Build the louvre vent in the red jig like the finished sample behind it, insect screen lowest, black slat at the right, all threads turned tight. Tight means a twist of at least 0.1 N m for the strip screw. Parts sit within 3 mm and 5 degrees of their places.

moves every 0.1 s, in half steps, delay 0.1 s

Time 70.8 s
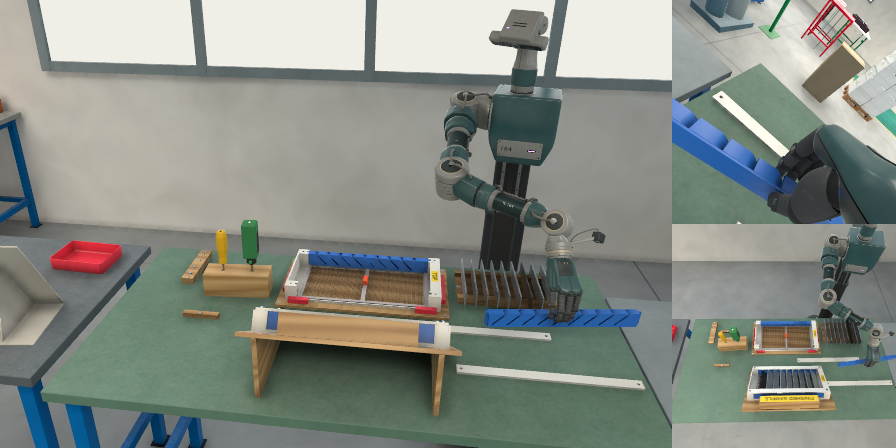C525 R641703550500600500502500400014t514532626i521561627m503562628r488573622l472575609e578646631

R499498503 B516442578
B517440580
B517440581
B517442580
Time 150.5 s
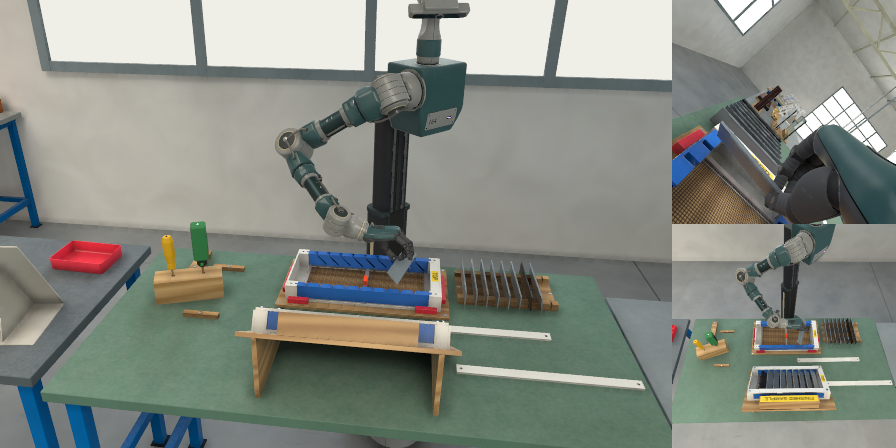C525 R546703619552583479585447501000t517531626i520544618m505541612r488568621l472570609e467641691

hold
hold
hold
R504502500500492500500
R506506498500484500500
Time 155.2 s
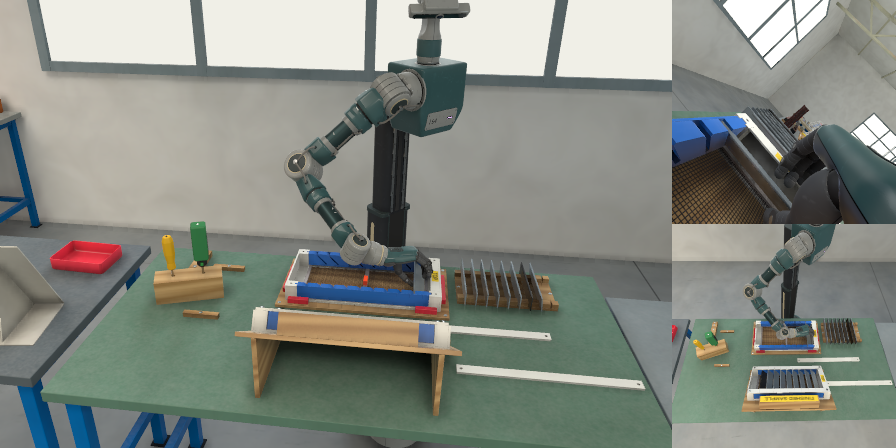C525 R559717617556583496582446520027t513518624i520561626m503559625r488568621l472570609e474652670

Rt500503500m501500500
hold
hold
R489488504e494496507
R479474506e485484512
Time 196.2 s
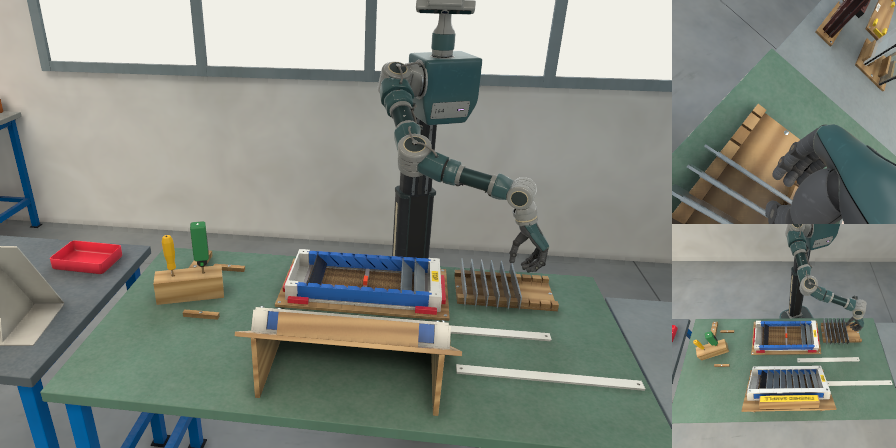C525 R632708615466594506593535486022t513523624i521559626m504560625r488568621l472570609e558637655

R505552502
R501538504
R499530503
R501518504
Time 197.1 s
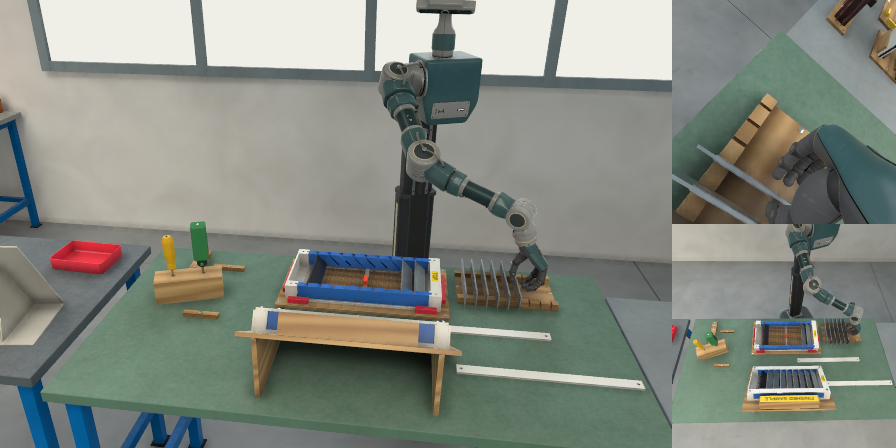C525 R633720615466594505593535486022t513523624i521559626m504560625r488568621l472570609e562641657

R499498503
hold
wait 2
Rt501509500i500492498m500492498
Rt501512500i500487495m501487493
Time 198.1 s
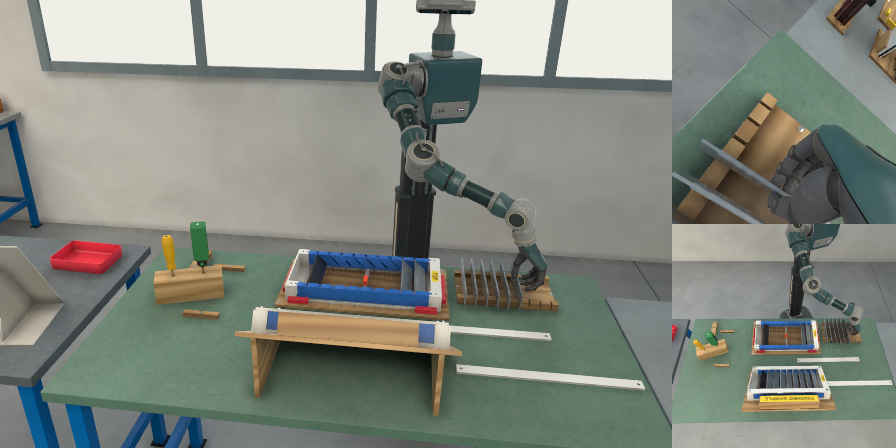C525 R633720615466594505593535486000t514531625i520546620m505546618r488568621l472570609e562641657

Rt501511498i500494496m500492493
R501498502t502514496m501491492
Rt502516495m501490491
Rt502518493
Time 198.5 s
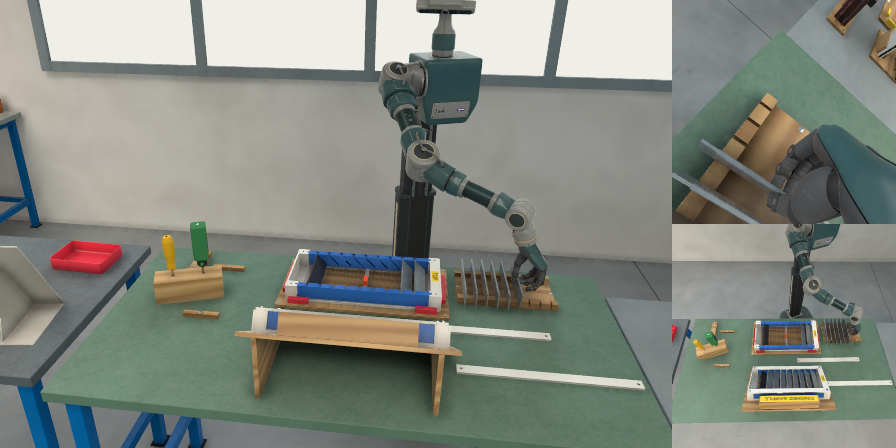C525 R633720615466594505593535486000t515532625i521544619m505545616r488568621l472570609e562641657

Rt502519492
hold
R501494502
R499472503
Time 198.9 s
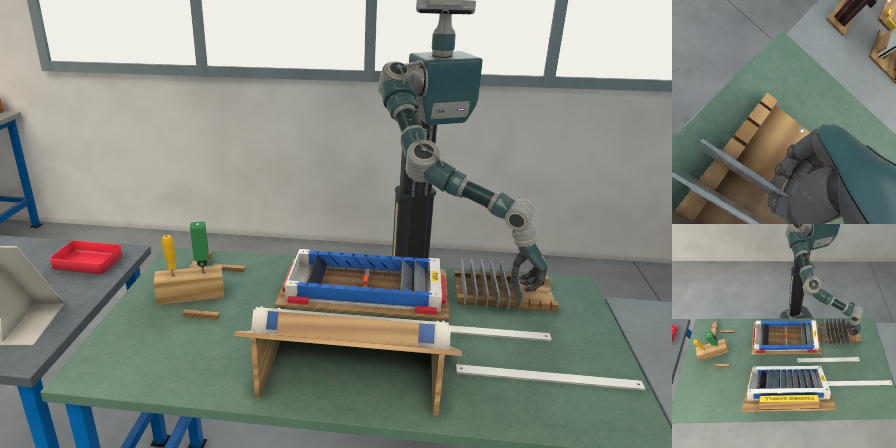C525 R633719615466594505593535486000t515532624i521544618m505544615r488568621l472570609e562641657

R497446503
R482420504499500496500
R464410507497500493500
R428432508496498484500t499504501m500496496
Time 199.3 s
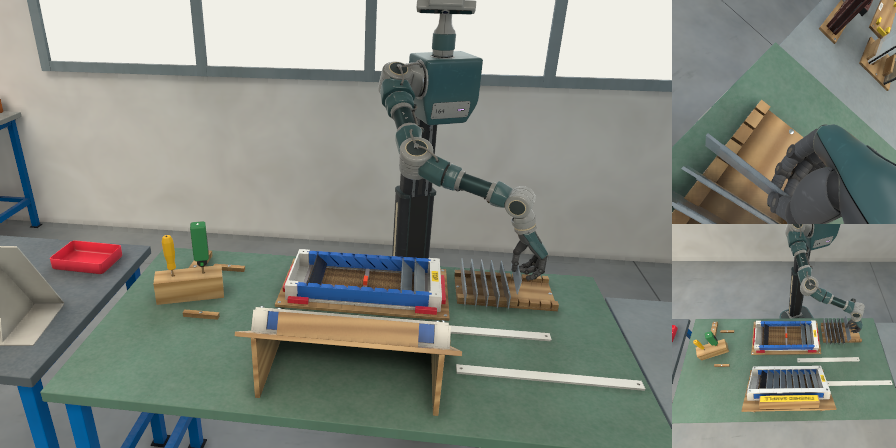C525 R630705615468595504594532486000t515532624i521544619m505544614r488568621l472570609e551637653

R397466511493498477500t499506501m500494494
R376492512492496473500t500511500m500493493
R376494512491496471500t500514498m500492492e348502544
R381494513491496471500t501516496
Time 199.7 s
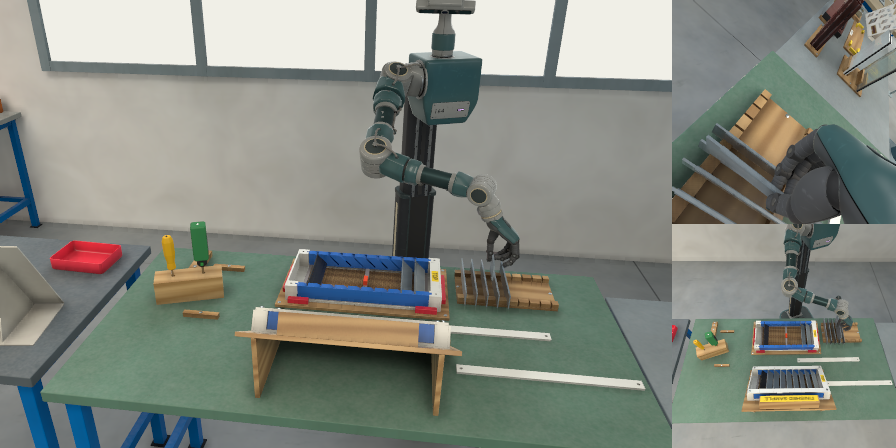C525 R607701616486599497598513487000t515530627i521544618m505542612r488568621l472570609e520638659

R383494512491496471500t501518494m501491492
R381496513491494471500
R381496513491496471500
R381496513494496472500
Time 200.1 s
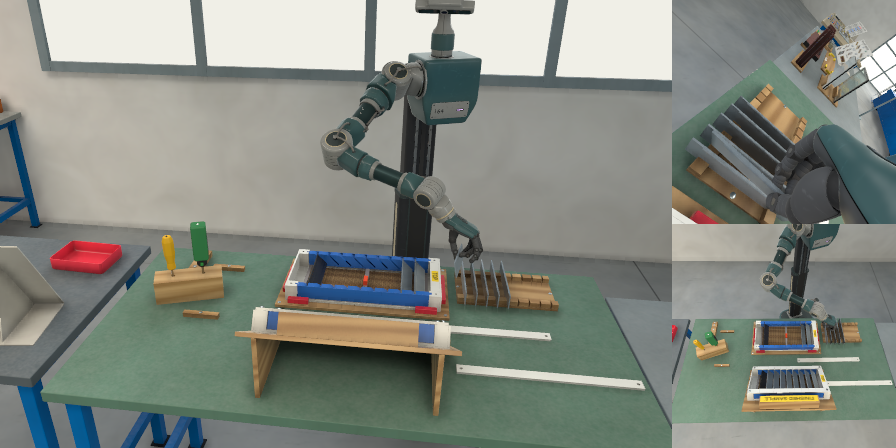C525 R583700618507599490599492490000t516530626i521544618m505541611r488568621l472570609e495635673

R380498511494496472500
R382502510491494471500
R382504510489494472500
R382508510490496474500
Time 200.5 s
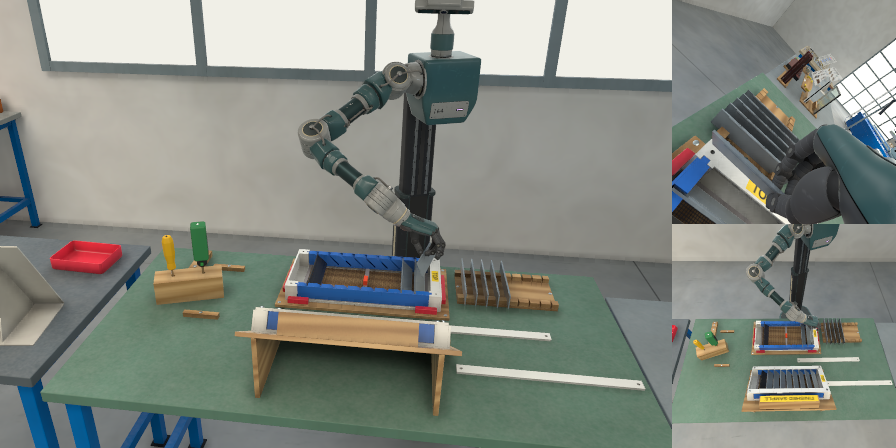C525 R559700619527595485596472494000t516530626i521544618m505541611r488568621l472570609e481632689

R382510510492496473500
R384512509491496471500
R390512509490496474500
R411510508492496479500
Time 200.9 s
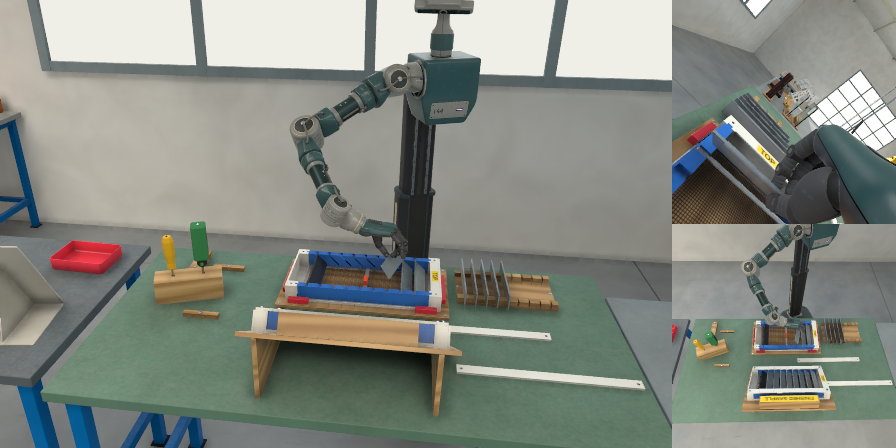C525 R535702620545587480589454499000t516530626i521544618m505541611r488568621l472570609e477634698

R439506508494496485500
R472504506
hold
hold
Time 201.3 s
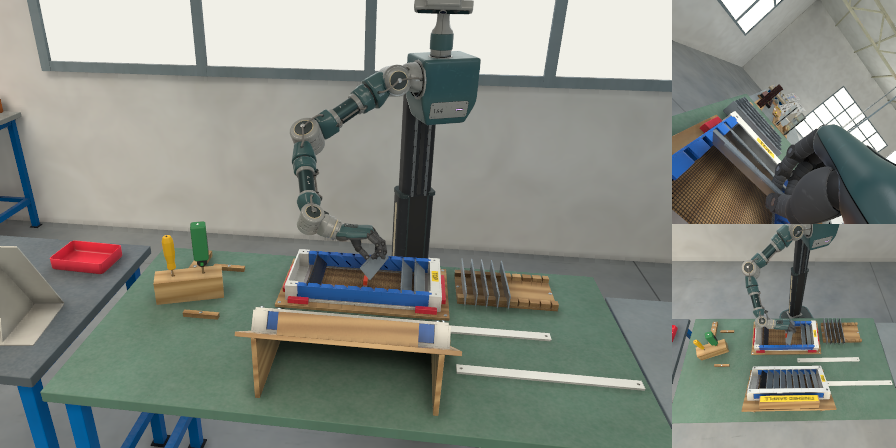C525 R527703621551583478585448501000t516530626i521544618m505541611r488568621l472570609e477636698

hold
R501498502500500500500
hold
R503500501502498499500
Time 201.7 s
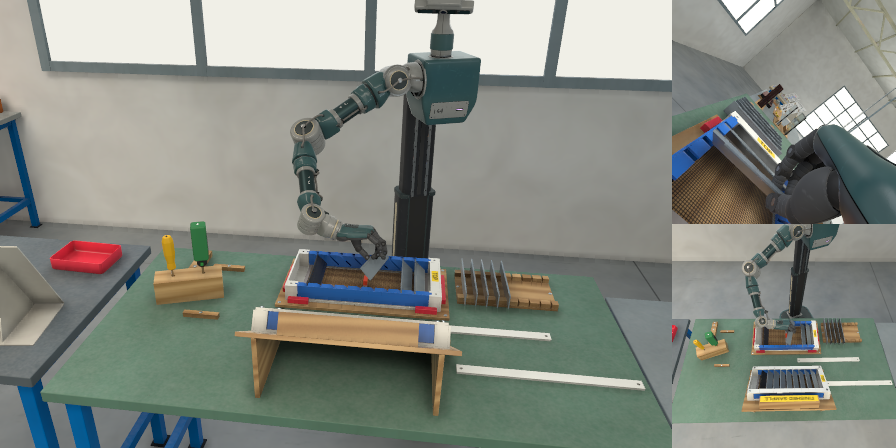C525 R527703621551583478585448501000t516530626i521544618m505541611r488568621l472570609e478636698

R507502502506492498500
R511506502510486498500
R515510501512482498500
R515510499510482498500
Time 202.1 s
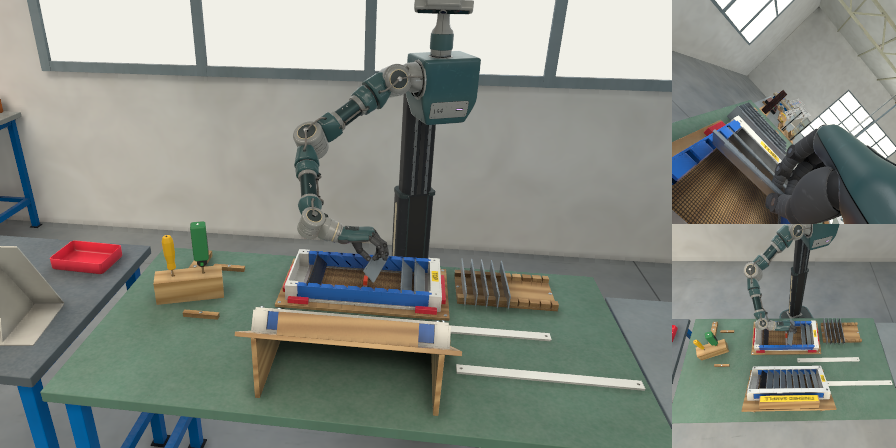C525 R528704621554583488584446505000t516530626i521544618m505541611r488568621l472570609e482639693

R511506502508486499500
R510504503504492500500
R508506504
R509506501
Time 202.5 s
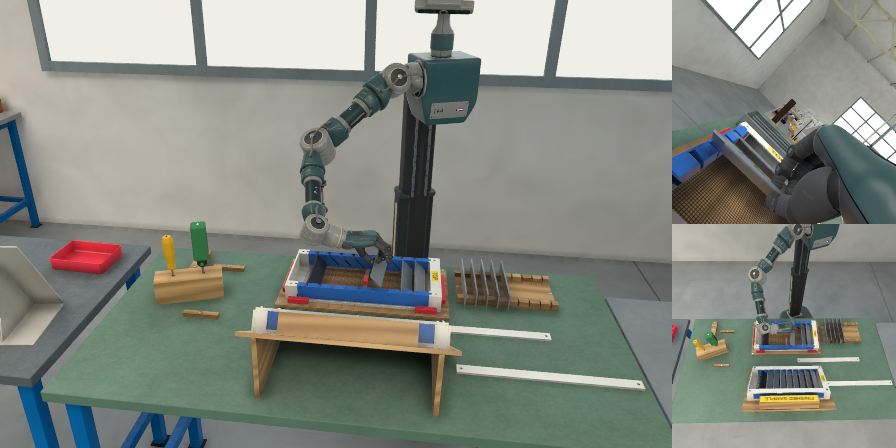C525 R530706621555583495583445509000t516530626i521544618m505541611r488568621l472570609e486641689

R507506502500500500500
R508506504
R509506507
R511504507502498499500
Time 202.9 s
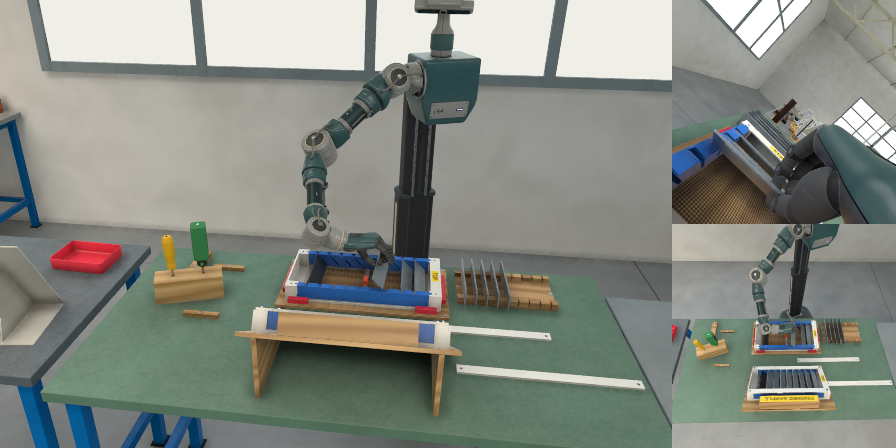C525 R532708621555583495583445509000t516530626i521544618m505541611r488568621l472570609e487642689

R510502503504496500500
R508504499504494500500
R508506499504494500500
R510508498504496499500
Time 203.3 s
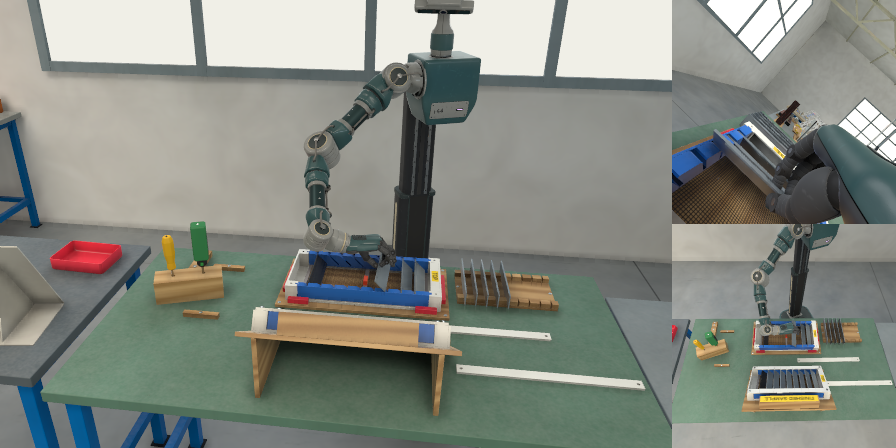C525 R533709621556583499583445510000t516530626i521544618m505541611r488568621l472570609e490644686

R513510500504498499500
R513510500502498499500
hold
hold
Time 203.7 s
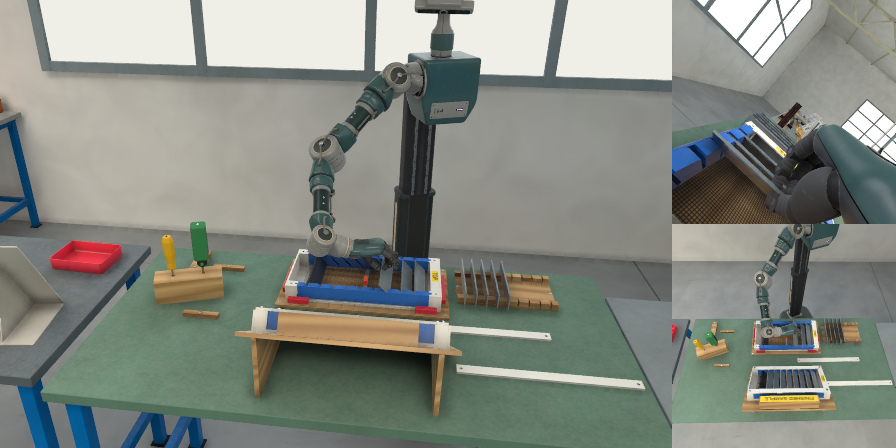C525 R535711620556583502582444510000t516530626i521544618m505541611r488568621l472570609e493645683

hold
R510506503
R518514502
R523520500
R521518499t498507497m500501502
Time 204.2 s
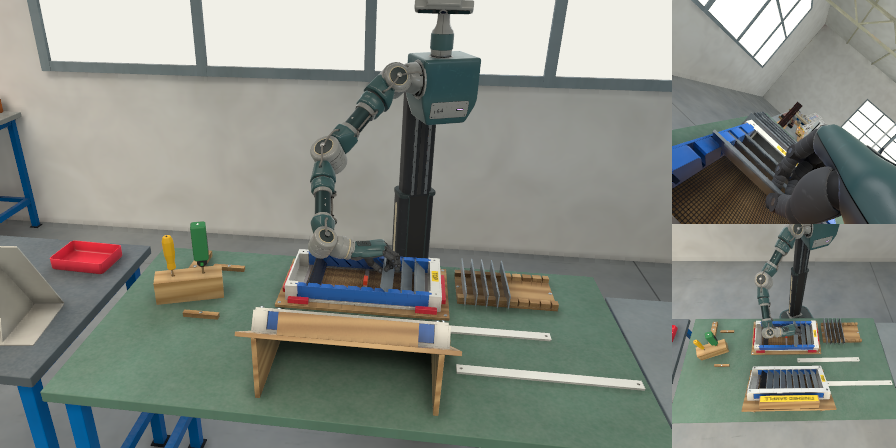C525 R537713620556583502582444510000t516530626i521544618m505541611r488568621l472570609e495647682

R517516500t499511495m500501503
R513510501t499514494m500501504
R508504504t500517494
Rt500520494m500499500
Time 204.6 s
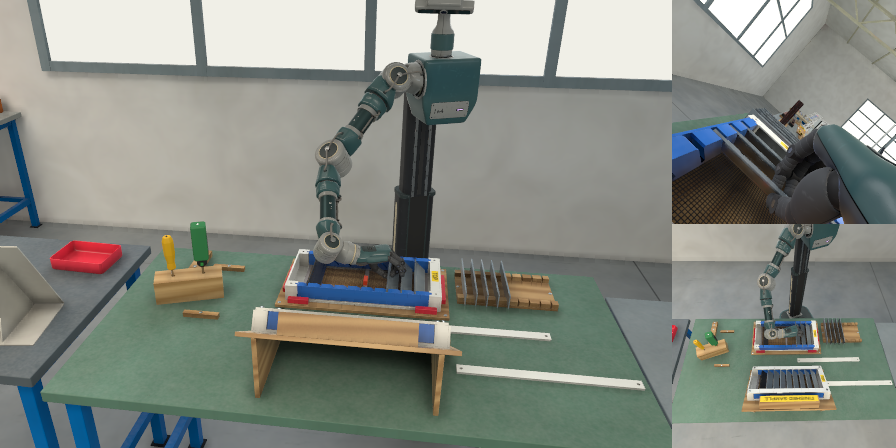C525 R540716620556583502582444510000t516530624i521544618m505543615r488568621l472570609e498648681

R501498504t500521494m500497496
hold
Rt496492500i502508505m501507506
Rt495485498i501513505m502512507
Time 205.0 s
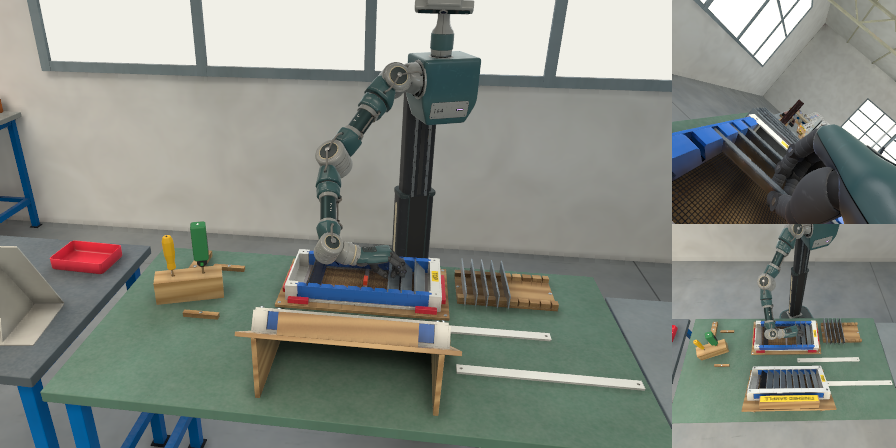C525 R540717620556583502582444510000t516532625i522546619m505543614r488568621l472570609e498648681

Rt496486498i501513505m502512507
Rt498489499i500513504m504512506
Rt500500501i499504502m500506504
Rt500504501i499500500m498503503
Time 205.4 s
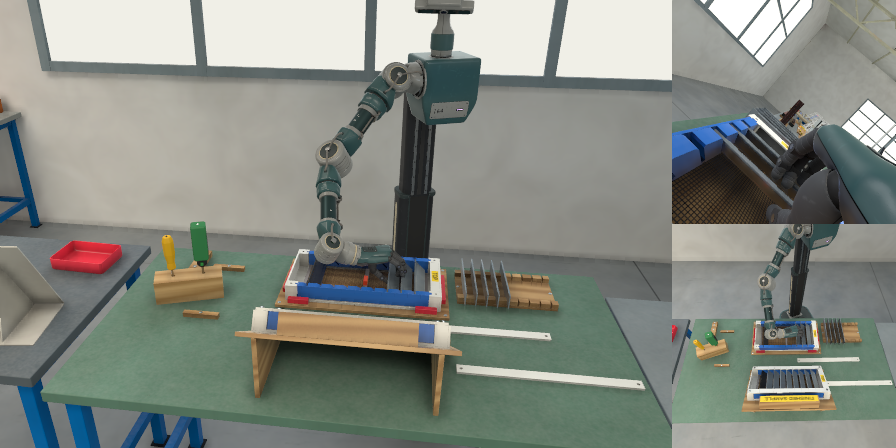C525 R540717620556583502582444510028t512517623i523562626m508558624r488568621l472570609e498648681

Ri499496499
Rt500503500i499498499m497501502
Rt500502500m497502502
Rm497503502
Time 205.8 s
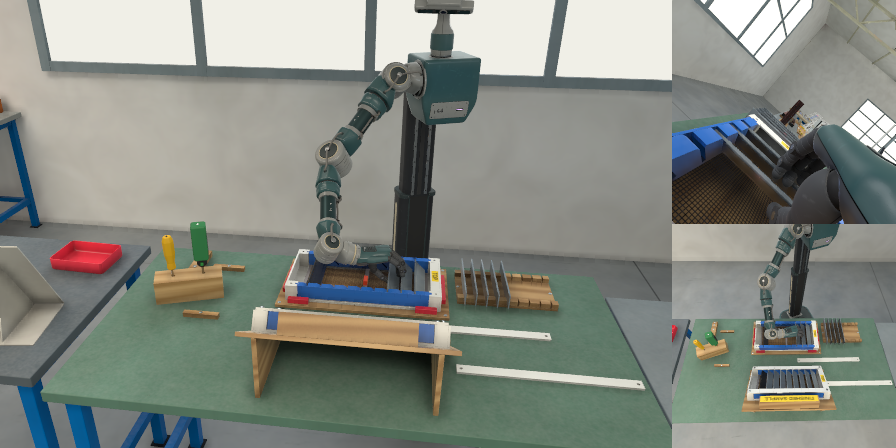C525 R540716620556583502582444510022t512522624i521559625m505558625r488568621l472570609e498648681

Rm499505501
Rm501506500
Rm503506500
R501496504
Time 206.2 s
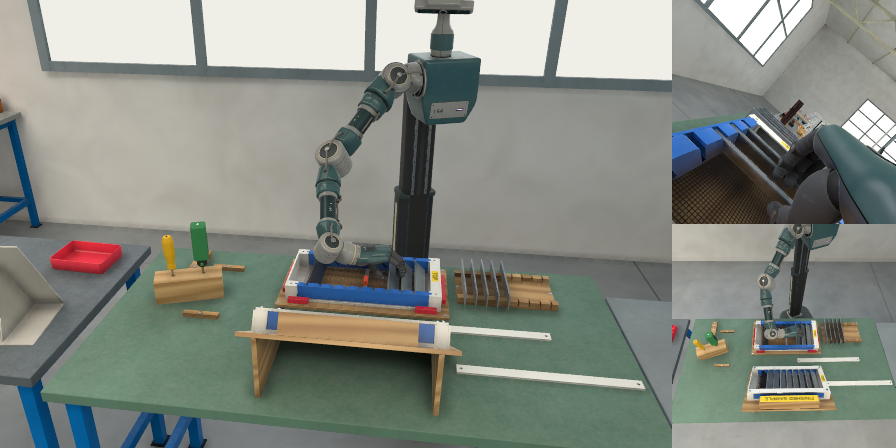C525 R540716620556583502582444510022t512523624i521559625m504560625r488568621l472570609e498648681

R488480507m503504501
R478462508501500502500m502501502
R492442507501502508500m500497501
R527436505501504515500m498496500
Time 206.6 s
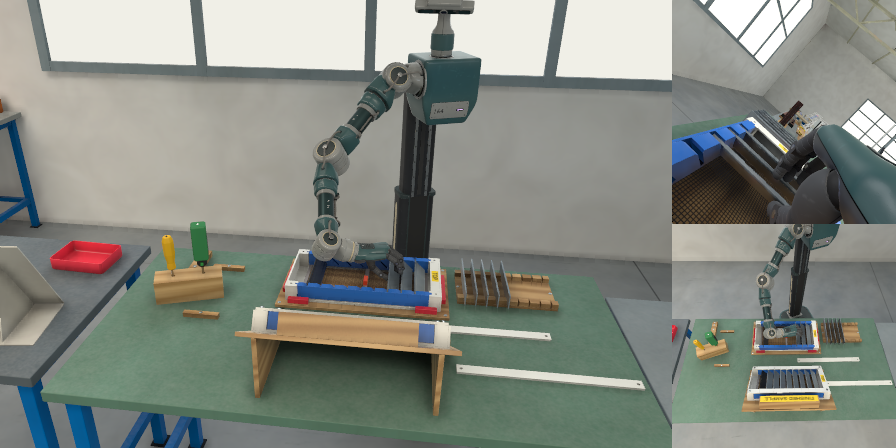C525 R537712620555583502583445510024t512523624i521559625m507564626r488568621l472570609e492644684

R574450502500506523500m497497499
R607476501501508532500
R623492497502510533500
R622498495502510533500
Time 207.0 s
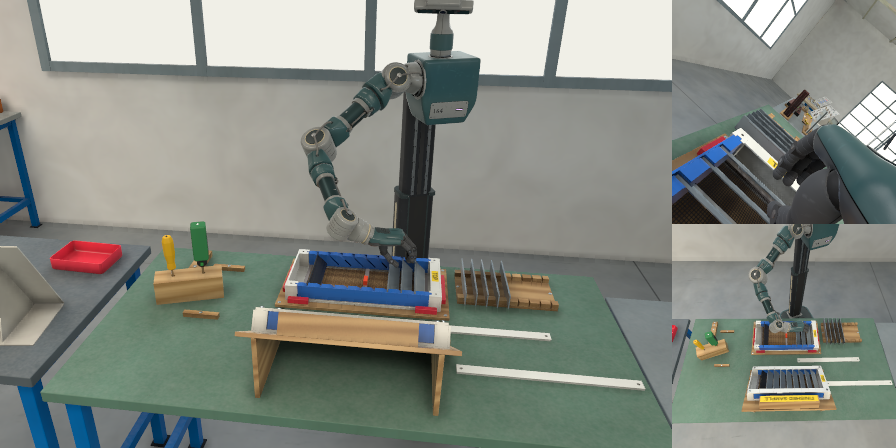C525 R552704620539592501592461505022t512523624i521559625m504560626r488568621l472570609e487638684

R620502496502510533500
R620502496501510536500
R620504496501510536500
R620504496500510534500
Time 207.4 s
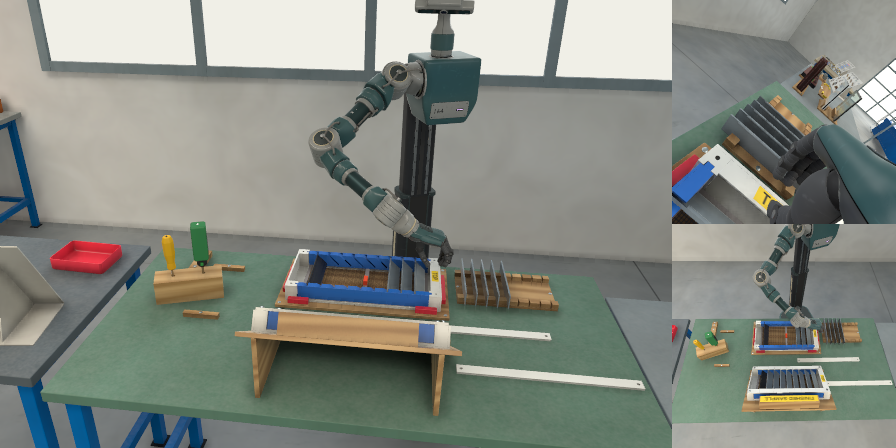C525 R576705619515599501599485499022t512523624i521559625m504560625r488568621l472570609e497637673

R620506496502510533500
R620506496502510533500
R620506496502510533500
R619508494500510534500
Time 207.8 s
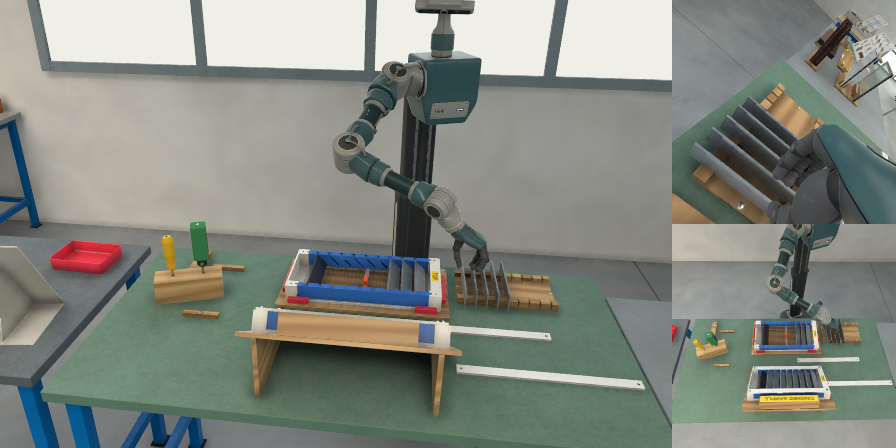C525 R600707617492600502599509492022t512523624i521559625m504560625r488568621l472570609e518637659

R618510494500508534500
R607514496500508530500
R578530498500506522500
R545544500500504513500
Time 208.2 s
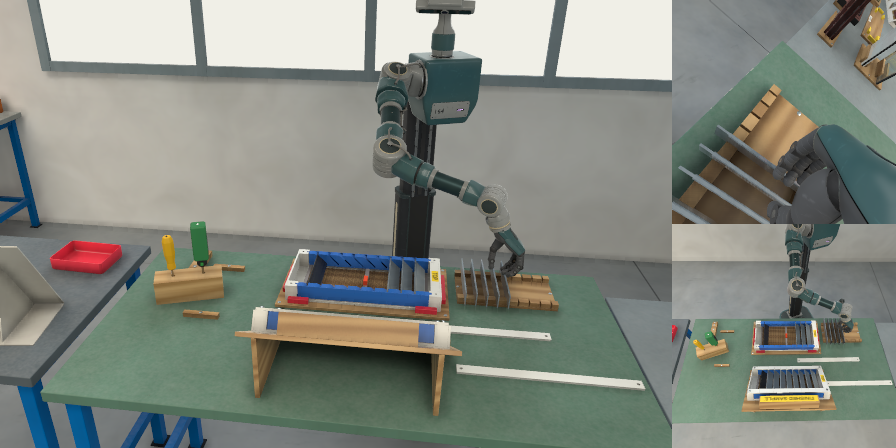C525 R622710616470595505594531487022t512523624i521559625m504560625r488568621l472570609e546637653

R516548503
R505540502
R501524502
hold
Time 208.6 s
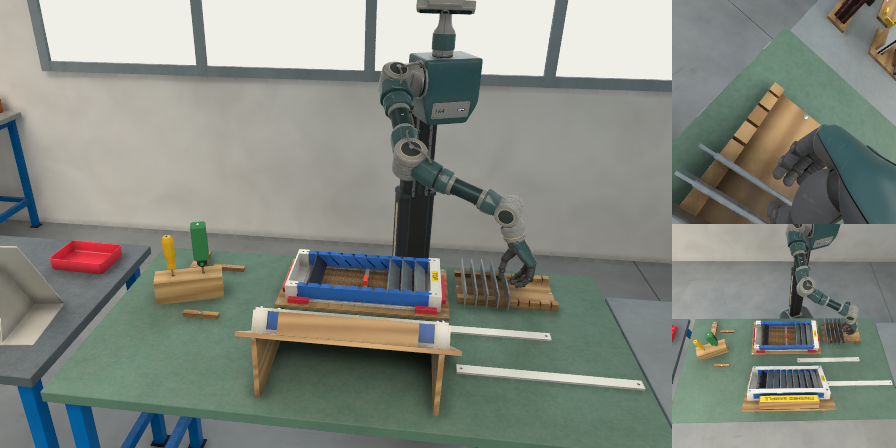C525 R625719616466594506593534486022t512523624i521559625m504560625r488568621l472570609e553640655

R501500504498500501500
hold
hold
Rt501509500i500491498m500492498
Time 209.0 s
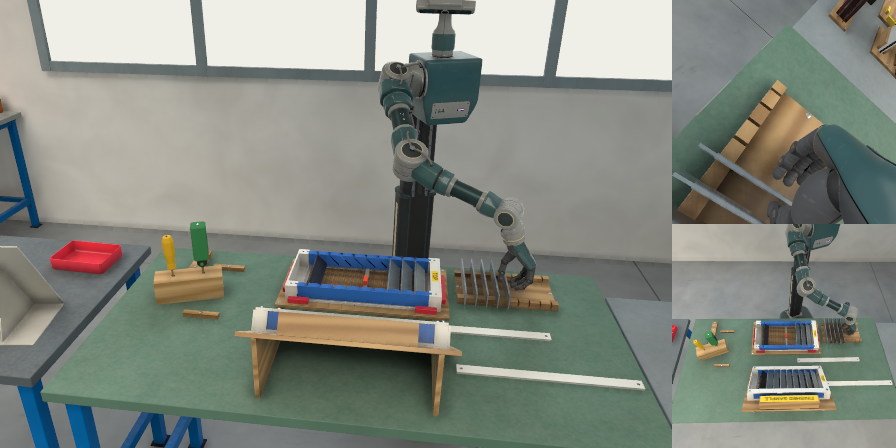C525 R625719616466594505593534486022t512523624i521559625m504560625r488568621l472570609e553640655

Rt501511501i500487495m501487494
Rt501510500i499487494m501487493
Ri499492496m500491494
Rt501505499i499493495m500495495
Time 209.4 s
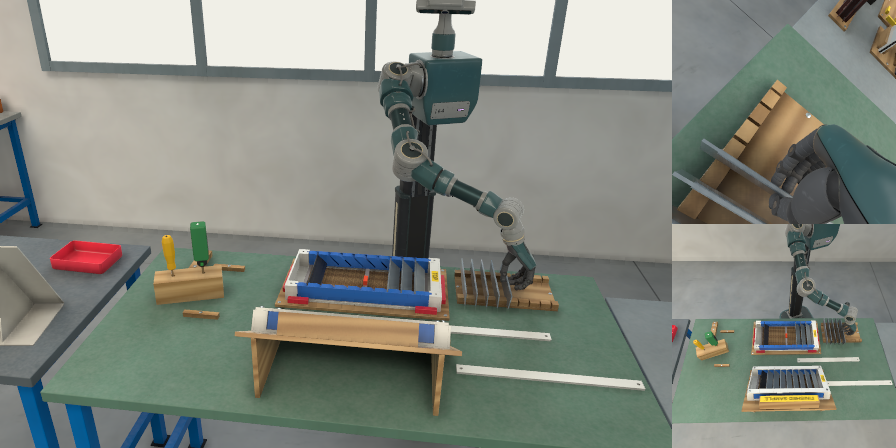C525 R625719616466594505593534486000t513532625i521547620m505547620r488568621l472570609e552640655

Rt502507499i499491494m500494494
Rt502510498m501492493
Rt503513497m500492492
Rt503517496m499491492
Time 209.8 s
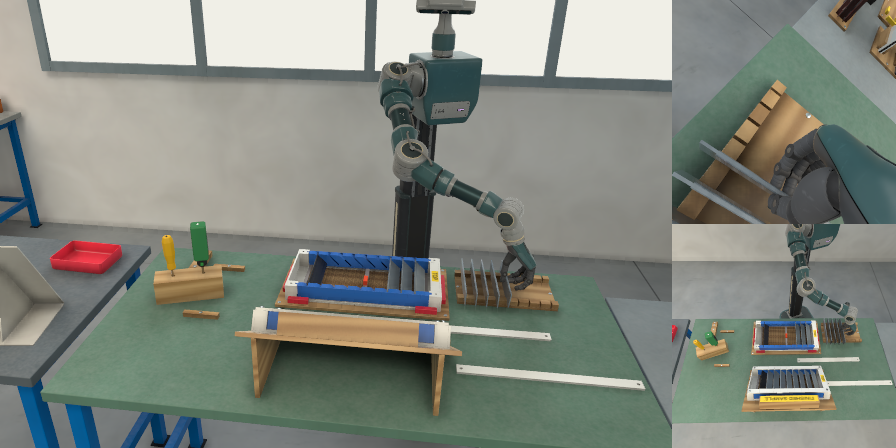C525 R625719616466594505593534486000t514530625i523543618m505544615r488568621l472570609e552640655

Rt504520494m501491491
Rt504523493m501490491
hold
R499494503
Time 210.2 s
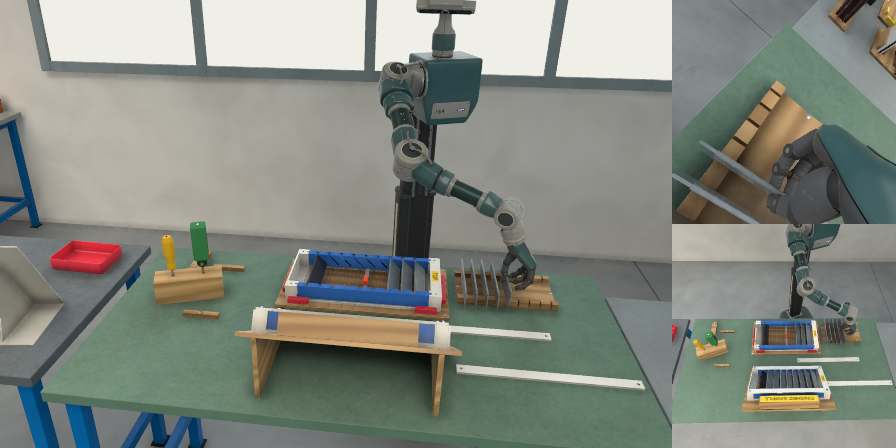C525 R625719616467594505593534486000t515531625i523543618m505543614r488568621l472570609e552640655

R499472503
R494446502t500506498m500496495
R480420503499500498500t501509497m500496495
R462410506497500493500t501512496
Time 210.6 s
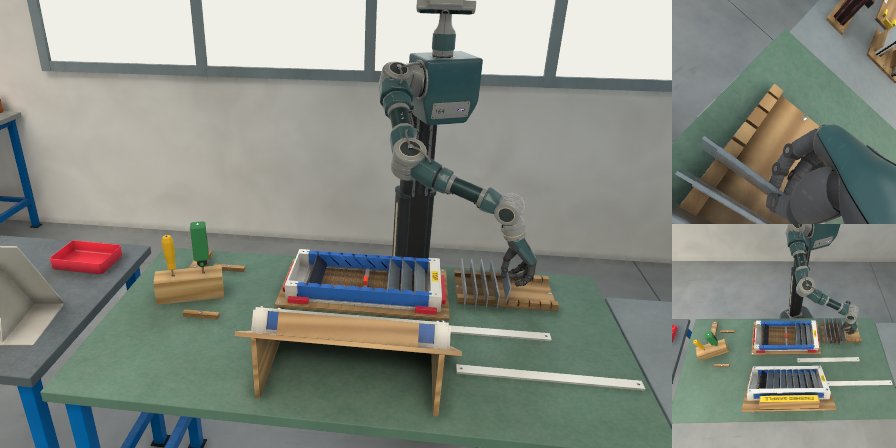C525 R624712616466594505593534486000t515530625i523543618m505543613r488568621l472570609e547636653

R429434510494498485500t502517495
R398468513493496477500t503520494
R380492515494496472500t504523493m500496496
R377496514491496471500
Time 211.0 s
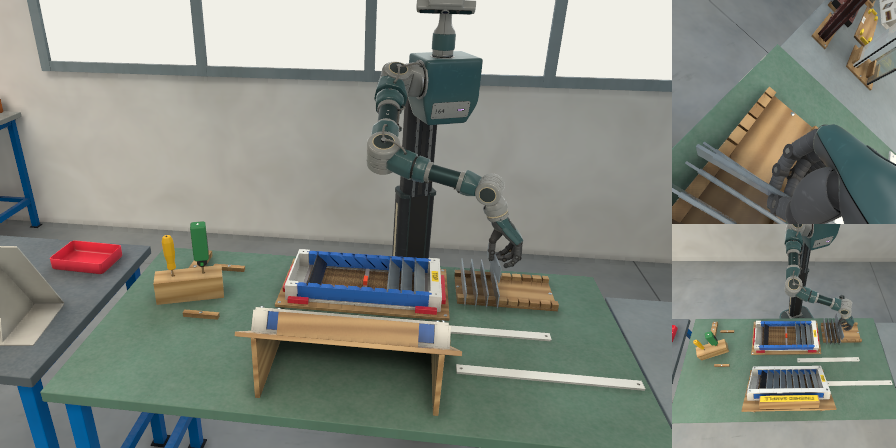C525 R609701617478598500597521486000t515530625i523543617m505544612r488568621l472570609e520634657

R380496515491496471500
R382496514491496471500t500504500
R381498513491496471500t500506499
R381500513492496473500t501509498m500496495
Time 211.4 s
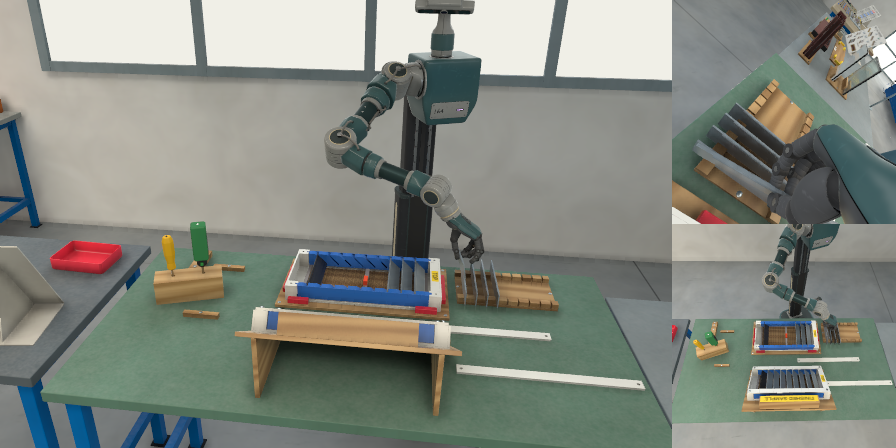C525 R584701619499600493599500488000t515530625i523543617m505543612r488568621l472570609e494632672

R378500511492496473500t502515497
R380500511492494473500t503518495
R379502509491494471500t503521494
R381502508491496471500
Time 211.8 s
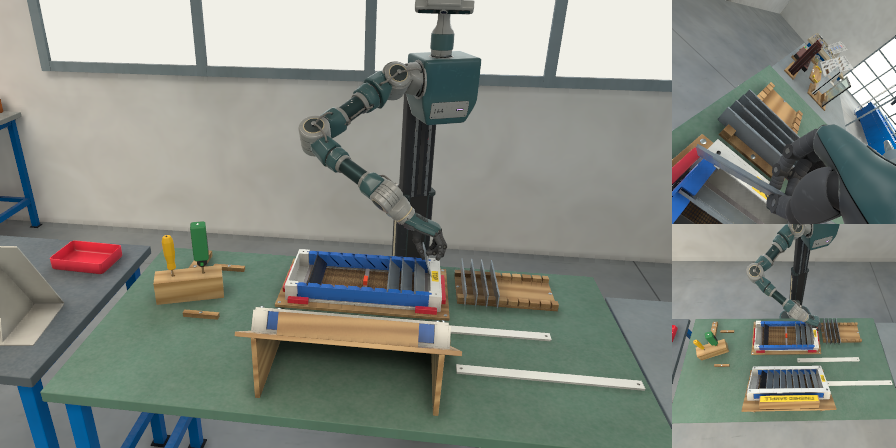C525 R559700621519597487598480492000t515530625i523543617m505543610r488568621l472570609e479629688

R381504508491496471500
R382504510491496471500
R382508510489496472500
R388510510490496474500
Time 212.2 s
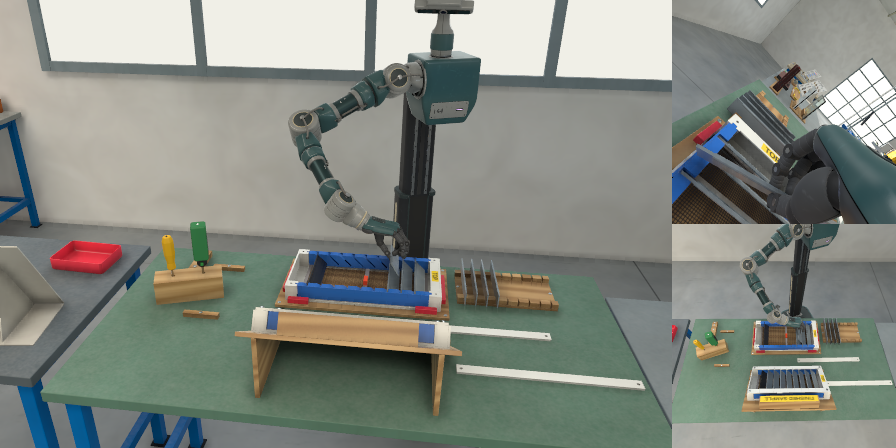C525 R535701622539590482592460496000t515531625i523543617m505544610r488568621l472570609e474628697

R412512510492496479500
R439510508494496485500t500504499
R471504507t500507497
Rt499510496m500498497
